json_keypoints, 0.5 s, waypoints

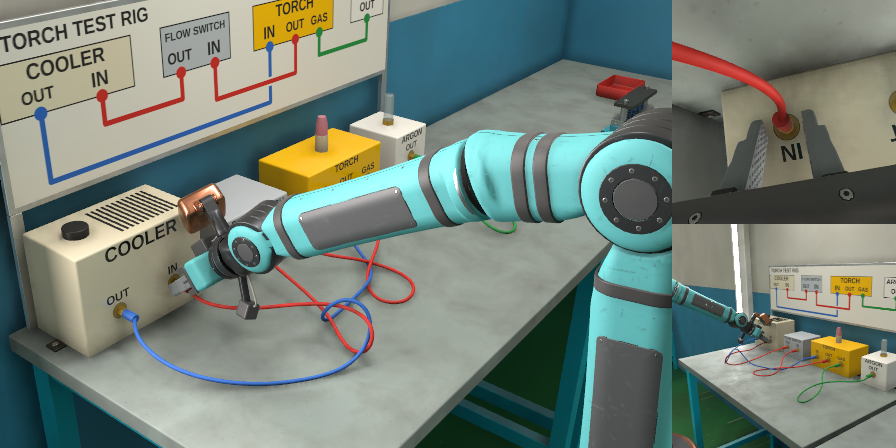R 728 -262 64, 71 -30 -64, 39 92 0, 32. Camera 220 771 750, 22 -86 -45, -97 -26 2
{"arm": {"points": [642.2, -226.0, 140.4, 717.6, -285.7, 64.1, 737.6, -238.1, 64.2]}}

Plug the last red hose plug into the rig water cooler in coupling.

{"arm": {"points": [588.3, -203.3, 215.6, 645.8, -278.6, 128.0, 682.7, -191.1, 128.5]}}
